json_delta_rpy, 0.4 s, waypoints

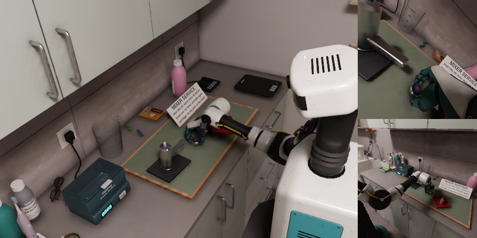R 524 -511 30, 1 0 -100, 100 -8 1, 32, tips 15 22 124, 24 70 125, 6 69 125, -10 40 66, -22 39 59. Base. Camera -8 564 1022, 40 -71 -59, -89 -45 -7

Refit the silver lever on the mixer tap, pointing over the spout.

{"arm": {"position": {"x": 0.0, "y": 0.7, "z": 2.7}, "grip": 0.17, "thumb": {"thumb_x": 3.1, "thumb_y": 33.2, "thumb_z": -11.2}, "index": {"index_x": -2.0, "index_y": -16.4, "index_z": -5.3}, "middle": {"middle_x": -0.3, "middle_y": -15.4, "middle_z": -6.4}, "ring": {"ring_x": 0.0, "ring_y": 0.0, "ring_z": -4.5}, "little": {"little_x": 1.1, "little_y": 1.0, "little_z": -4.3}}, "base": {"forward": -0.1, "left": 0.0, "turn_left": 0.0}}
